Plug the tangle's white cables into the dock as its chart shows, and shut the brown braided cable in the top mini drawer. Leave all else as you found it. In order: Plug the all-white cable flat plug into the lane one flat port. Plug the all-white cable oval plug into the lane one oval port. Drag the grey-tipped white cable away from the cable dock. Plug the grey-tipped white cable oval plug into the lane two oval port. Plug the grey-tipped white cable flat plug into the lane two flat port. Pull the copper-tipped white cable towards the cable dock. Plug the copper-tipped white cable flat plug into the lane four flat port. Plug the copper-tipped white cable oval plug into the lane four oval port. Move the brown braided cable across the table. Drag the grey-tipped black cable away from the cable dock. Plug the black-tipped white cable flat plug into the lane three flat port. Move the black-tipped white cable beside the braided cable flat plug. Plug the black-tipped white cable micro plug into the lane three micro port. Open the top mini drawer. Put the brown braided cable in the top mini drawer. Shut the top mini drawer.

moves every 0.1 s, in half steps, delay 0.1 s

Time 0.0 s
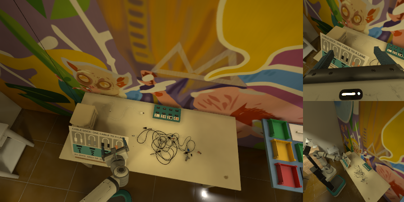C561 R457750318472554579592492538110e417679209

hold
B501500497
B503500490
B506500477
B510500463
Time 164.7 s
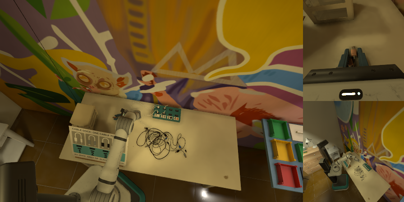C561 R438861406419557515519500598022e471752344

hold
hold
hold
hold
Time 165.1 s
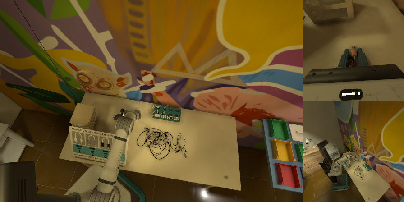C561 R438862405419557515519500598022e471752344

R502500501500496500497
R504500501500492500478
hold
hold
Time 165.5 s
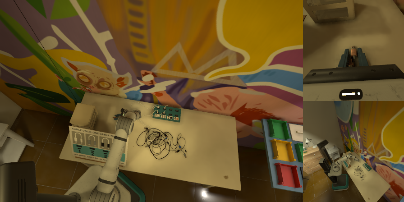C561 R438862406419557513516500599021e471753345

hold
R500500500
hold
hold
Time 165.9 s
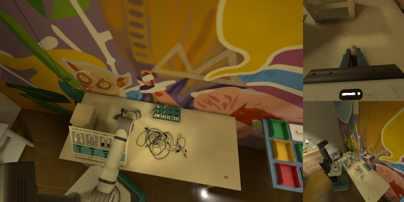C561 R438862406419557513515500599014e471753345

R499488497501498496500
R499474497504494493500
R506458494508490488500
R520444492511486485500
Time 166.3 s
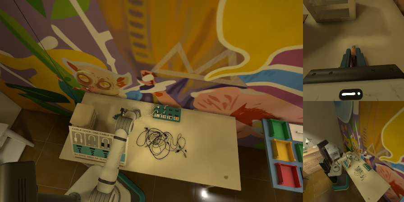C561 R438859405420559512513498599014e470750344

R540434488513482481500
R559432486516480478500
R577434486517478474500
R588438483517478474500
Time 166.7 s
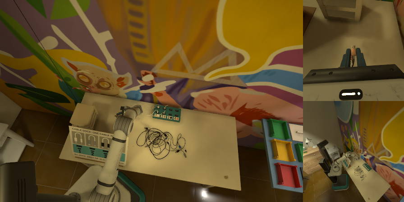C561 R447846403428568509500487599014e471736338

R592440482516478476500
R596442484516480476500
R596444486517480474500
R596448486517478474500
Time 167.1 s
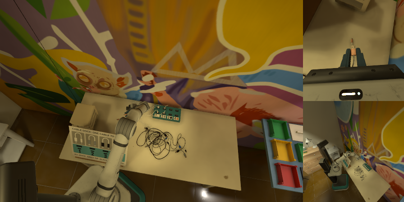C561 R467833400440580509481475595014e476724330

R600458485517478474500
R606470487516478476500
R610480486516480476500
R612490487517480474500
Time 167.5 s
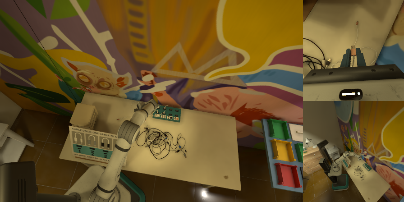C561 R489823397454588511461468586014e481717322

R612492487517478474500
R612494487517478474500
R614496487517480474500
R614496487519480475500
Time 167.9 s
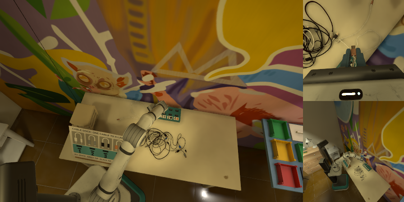C561 R513821394469593517442467574014e488717318

R613494489519480475500
R613496491516480476500
R610502499517480474500
R608508511517480474500
